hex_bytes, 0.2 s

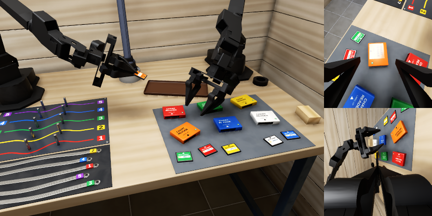R -89 278 624, 90 43 11, -42 90 -9, 2. L 94 373 572, -44 84 -31, -55 2 83, 66. Camera 1261, -1 55 84, 100 2 0

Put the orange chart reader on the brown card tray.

800800800800800800FFF7467F18F88117EA74C000
